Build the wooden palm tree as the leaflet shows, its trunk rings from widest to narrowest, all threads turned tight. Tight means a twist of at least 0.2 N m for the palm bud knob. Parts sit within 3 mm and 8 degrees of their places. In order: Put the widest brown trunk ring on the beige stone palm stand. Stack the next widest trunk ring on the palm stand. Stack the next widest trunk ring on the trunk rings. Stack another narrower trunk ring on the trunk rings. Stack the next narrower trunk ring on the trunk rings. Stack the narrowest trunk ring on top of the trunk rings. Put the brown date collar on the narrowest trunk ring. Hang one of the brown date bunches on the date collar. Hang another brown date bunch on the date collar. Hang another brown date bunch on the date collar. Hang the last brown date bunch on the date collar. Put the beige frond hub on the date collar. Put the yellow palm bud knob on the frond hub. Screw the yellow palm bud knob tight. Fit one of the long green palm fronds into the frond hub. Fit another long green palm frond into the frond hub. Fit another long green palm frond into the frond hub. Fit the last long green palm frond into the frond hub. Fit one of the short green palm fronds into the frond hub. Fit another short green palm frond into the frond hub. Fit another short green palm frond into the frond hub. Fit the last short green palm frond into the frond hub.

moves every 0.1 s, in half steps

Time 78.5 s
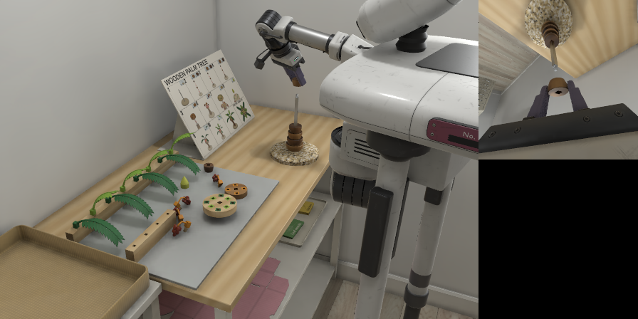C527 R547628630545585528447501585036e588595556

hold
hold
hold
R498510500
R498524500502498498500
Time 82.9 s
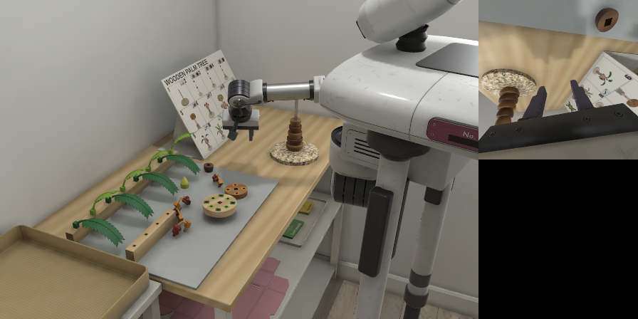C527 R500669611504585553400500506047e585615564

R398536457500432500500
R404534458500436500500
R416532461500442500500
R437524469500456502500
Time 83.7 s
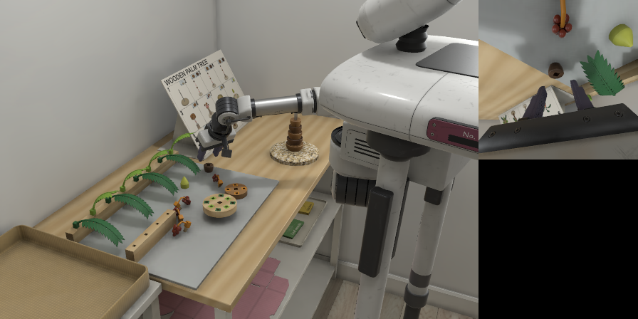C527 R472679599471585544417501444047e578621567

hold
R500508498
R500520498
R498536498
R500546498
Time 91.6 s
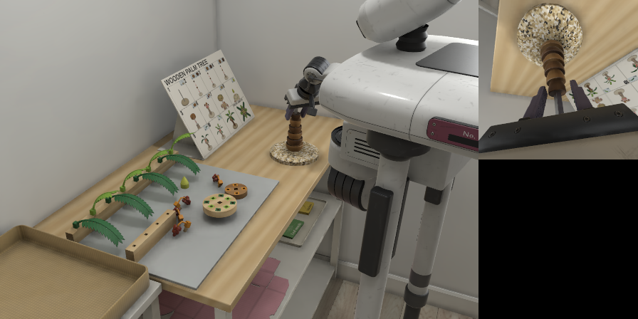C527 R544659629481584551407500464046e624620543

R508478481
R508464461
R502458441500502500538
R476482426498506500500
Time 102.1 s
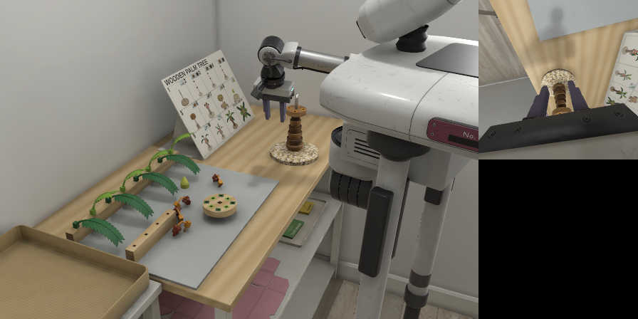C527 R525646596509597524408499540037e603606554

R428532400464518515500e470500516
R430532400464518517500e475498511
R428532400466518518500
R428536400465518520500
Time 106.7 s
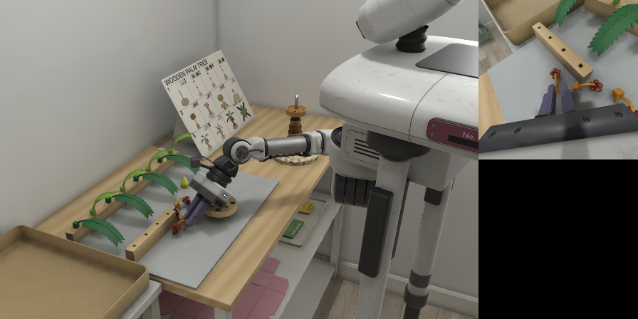C527 R462684515442569456439499579011e582650565

R513434517502506498500
R527426540503510496500
R544438568505516493500
R556454589506520489500
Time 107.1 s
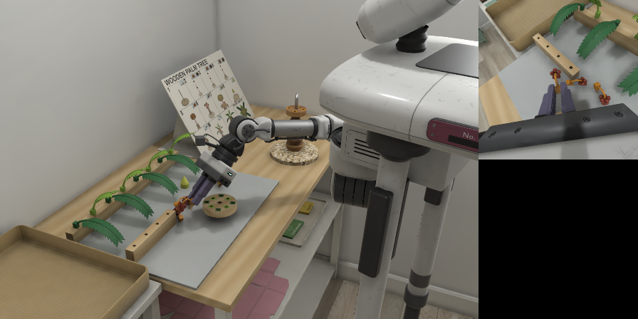C527 R467671523442572462445499583011e588641565

R560462596506522489500
R560464596506522489500
R560466598506522489500
R562468598505522487500
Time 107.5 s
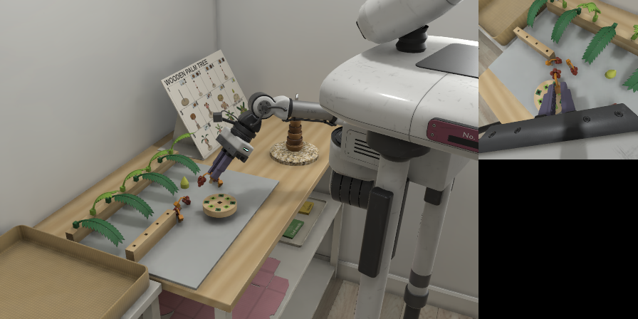C527 R478665541442577473457499590011e602634559

R564470598505522487500
R564470598505522487500
R562470598504522489500
R562472596502524488500
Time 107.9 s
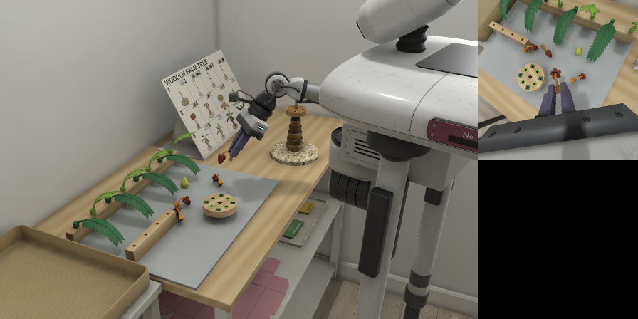C527 R493657563447583485473500596011e611627554

R564474596503524486500
R566474599503522486500
R564474598503522486500
R564474598503522486500
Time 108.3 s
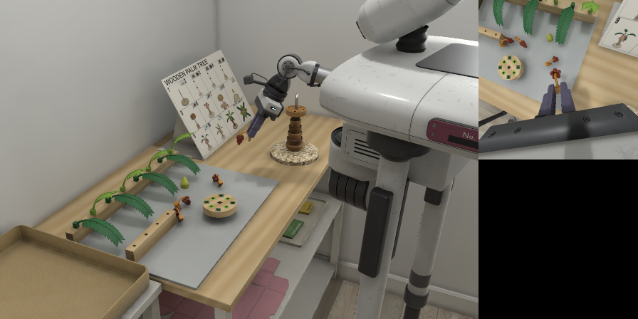C527 R505653581452587494487500599011e614621551

R564476596503522486500
R566478597500522488500
R566478599500524488500
R566480599499524485500
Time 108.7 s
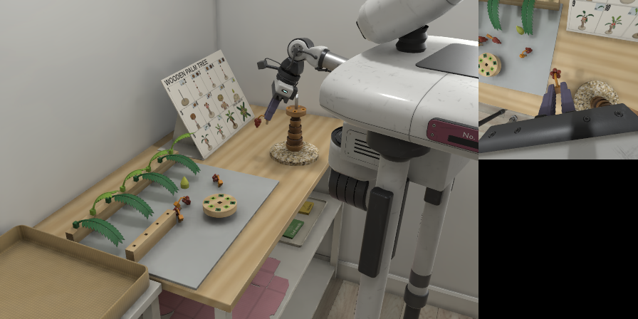C527 R521647604461592502505500600011e613615550

R564480596499522485500
R563484594498522487500
R560486589500520488500
R551490573500518490500
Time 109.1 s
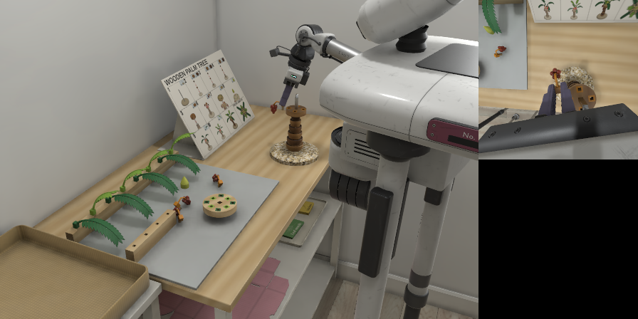C527 R534644623470595506521501598011e607610553

R535494550500512492500
R519498528501506496500
hold
hold
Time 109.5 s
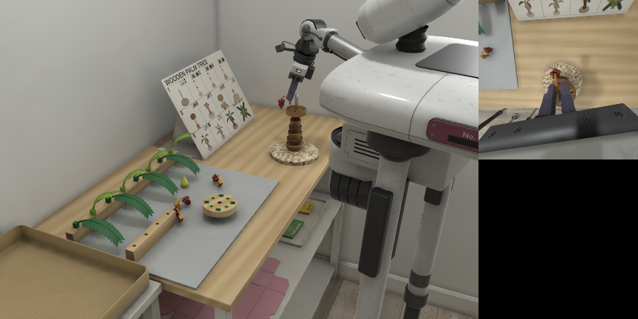C527 R539643630474596507526500597011e604609554

R498500500
hold
hold
R498512502
R497522504500502502500
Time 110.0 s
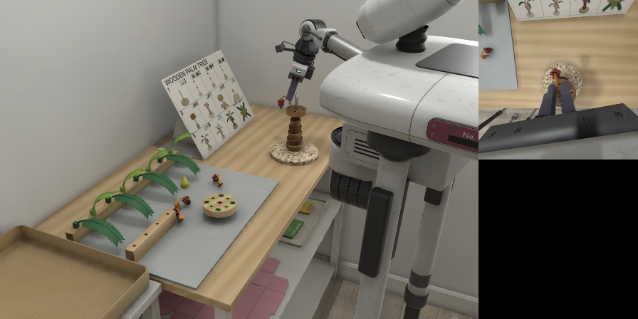C527 R539643630474596507526500597011e604609555

R497524504
R500516500
R500512500
R500510500
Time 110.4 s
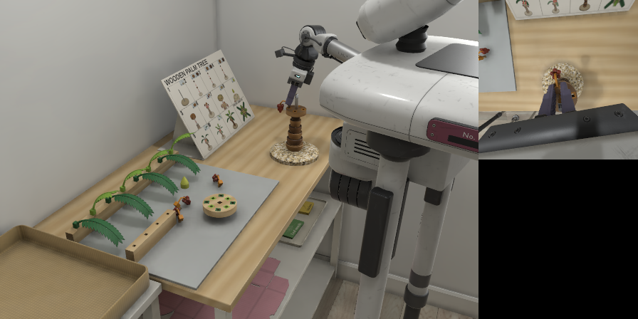C527 R538647631473596507527500596011e605611555

R500508500
hold
R500500500
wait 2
R500504500
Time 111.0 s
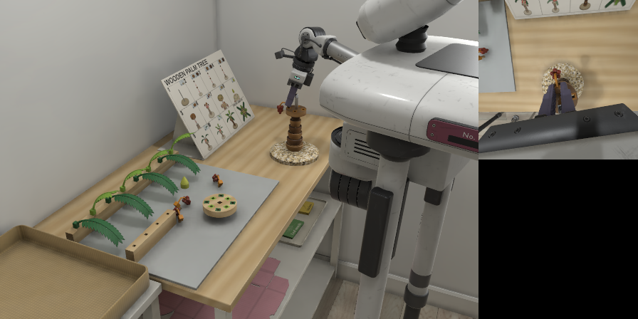C527 R538648631473596507527500596011e605612555

R500508500
R502512500
R502512500500500500513
R500508498
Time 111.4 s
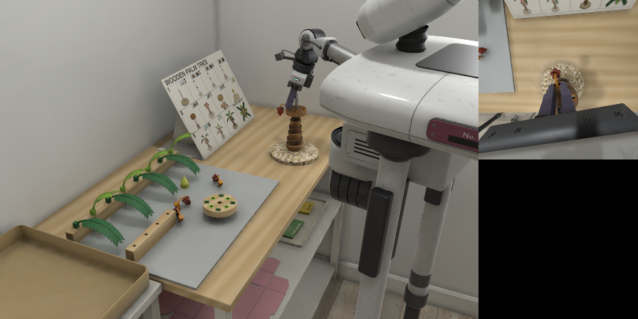C527 R538650631473596508527500596011e605612555

R500508500
hold
hold
hold
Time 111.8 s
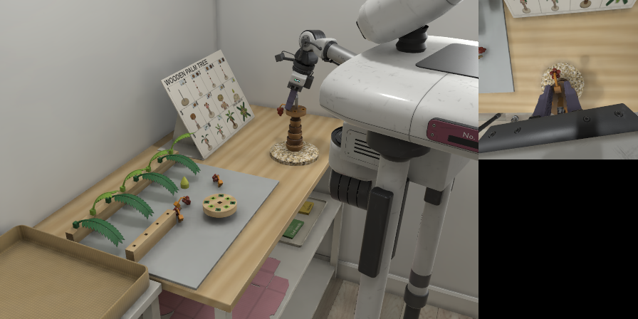C527 R539650631473596507527500596024e606613555

hold
hold
R504488499
R505474495500498500500
R490462488500494500500
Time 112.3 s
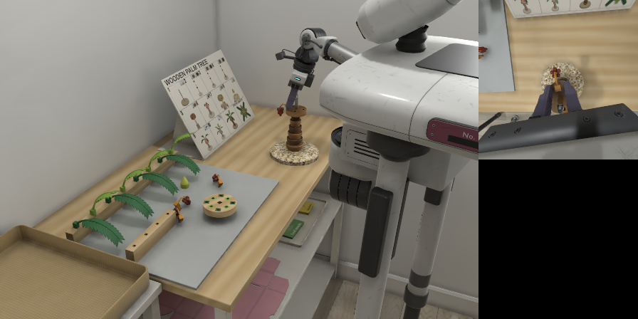C527 R539648630473596507527500596024e606612554

R467462479500488502508
R433484468502482502500
R410514462501476504500
R398530451501472504500
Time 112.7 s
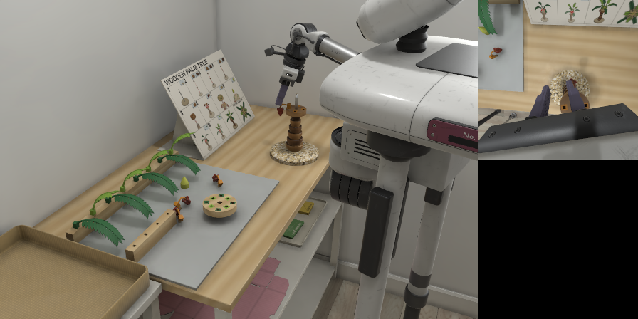C527 R527645624471595505515500599032e602611556

R401532444499472504500
R405532434499472504500
R408534431499472506500e477512514
R412534428499472506500e477514514
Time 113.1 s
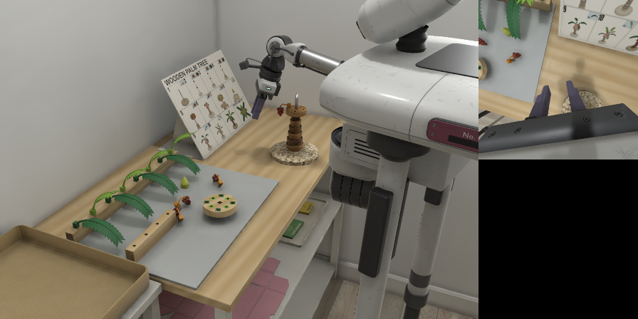C527 R507652612467595498495500600032e597614560

R415532424499472504500e473518515
R418532422499474504500
R418532418499474504500
R423532417499472506500
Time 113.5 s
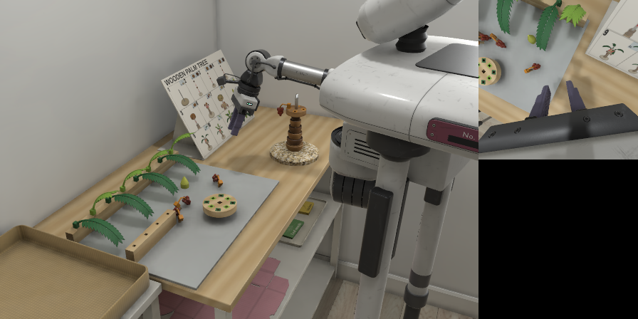C527 R490659596466594491476500597032e590618563

R425534416499472506500
R427534414499472504500
R430534411497472504500
R435532406497472504500
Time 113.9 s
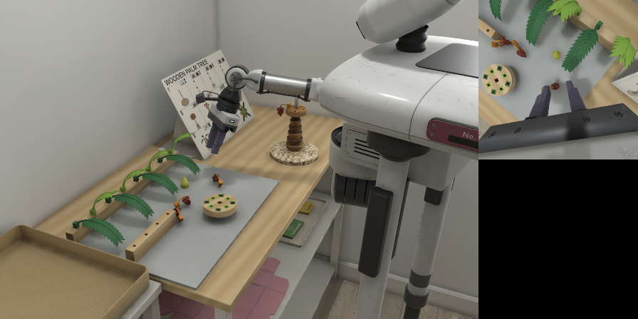C527 R475666578466592483456500590032e581622566

R438532404497472505500
R442532401497472504500
R446532402497474504500
R454530403497476504500
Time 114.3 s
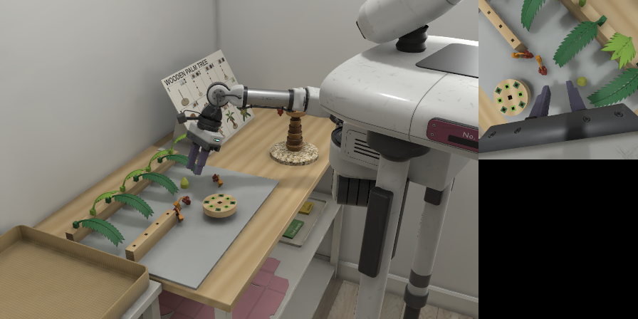C527 R464671560467591476441500581032e571627569

R461526411497476504500
R472518433497482504500
R484512456498488502500
R494506480
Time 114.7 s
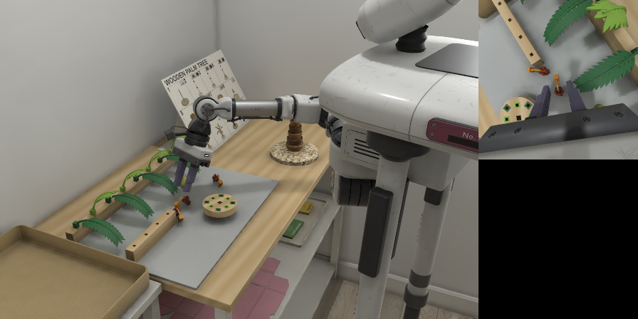C527 R456676543469590469430500571032e563630569

hold
R500500500
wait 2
R498508500
R497518495500502500500
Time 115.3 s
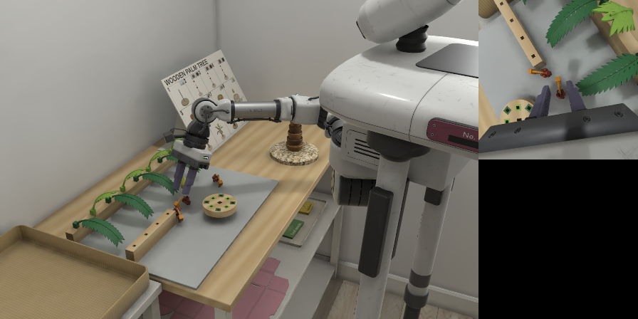C527 R456678542469590469429500571032e563630569

R492532490
R488540487502502498500
R490536488
R491524492
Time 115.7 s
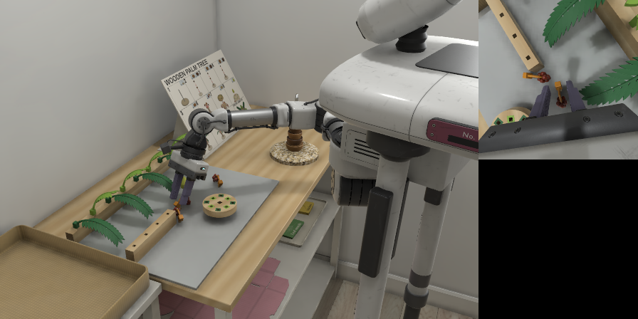C527 R454685540470590470430500571032e561633569

R496512497
hold
hold
hold
R500500500500500500468
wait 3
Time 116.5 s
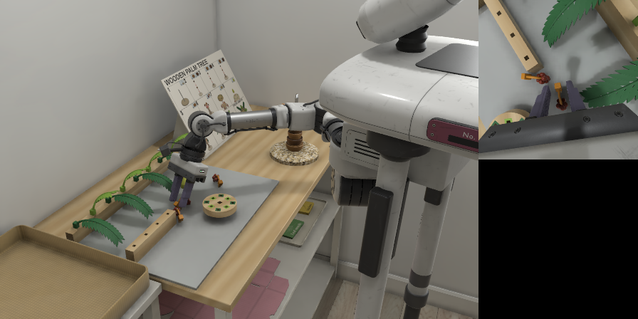C527 R453686540470591470430500571032e560633569

hold
hold
hold
hold
R500492500
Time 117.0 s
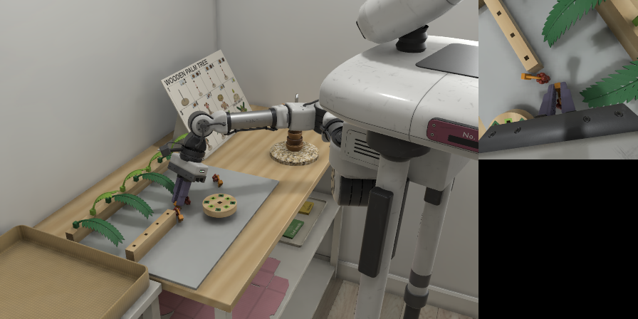C527 R453686540470591470430500571011e560633569

R500478500
R505458505498506502500
R515436515498514502500
R534432533495530505500
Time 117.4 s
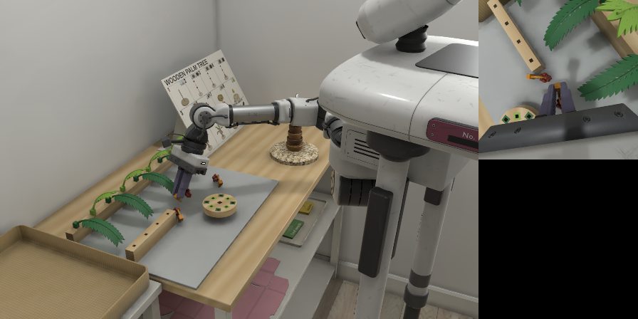C527 R455678541468590471433500575011e563630569

R552446555494550509500
R568464571493564513500
R573470576493568513500
R574470578495570513500
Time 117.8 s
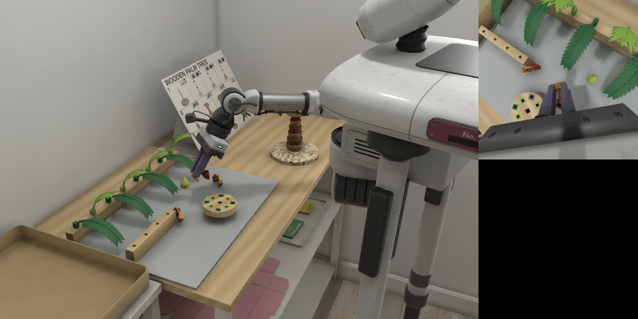C527 R467669554451586484469500595011e585626566

R574470578497570514500
R576470580499568514500
R576470580502568513500
R578470581504570513500
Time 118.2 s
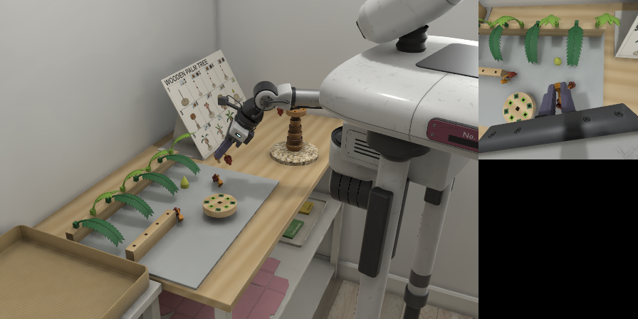C527 R483662570442580511518500598011e606621556

R580470581504570513500
R580470581506570513500
R582470582508570512500e544484462
R584468580510570510500e533482468
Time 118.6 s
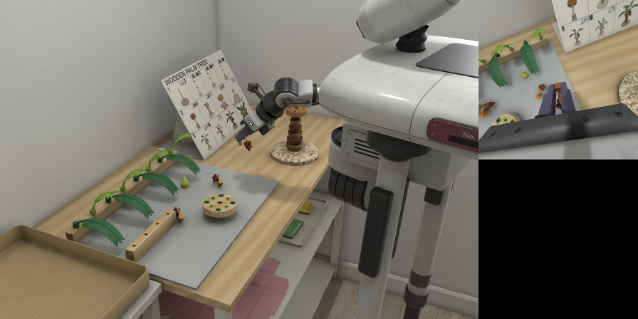C527 R500656587448574542563500577011e619616546

R586468580510570510500
R586470578511570508500
R589470577511570506500
R589468577513570505500
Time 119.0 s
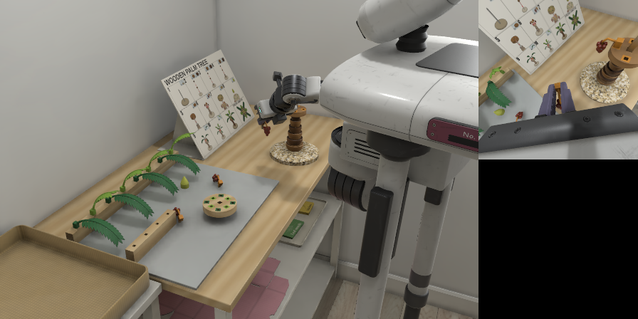C527 R518650603472567568592500538011e622612542

R591468575514570503500
R588472571514568501500e478466510
R585474566512564500500e469466514
R569476553510552500500
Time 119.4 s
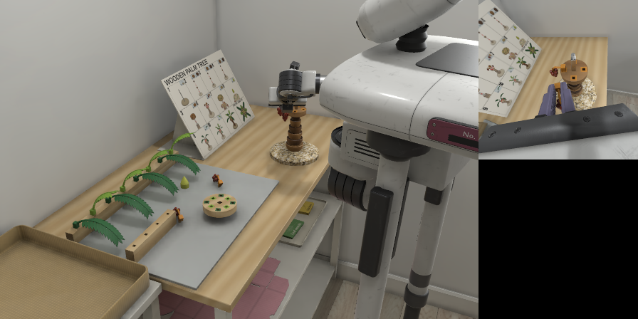C527 R534644616503560580600500497011e618606544

R548484536506536499500
R527492520504522499500
hold
hold
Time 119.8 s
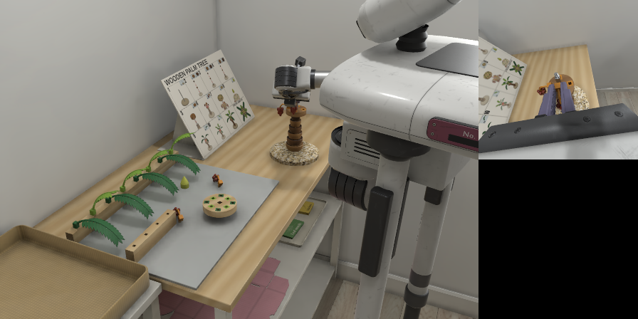C527 R543641623522557580596501473011e615604546

hold
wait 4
R500514500
R500524498500500498500
R500524498
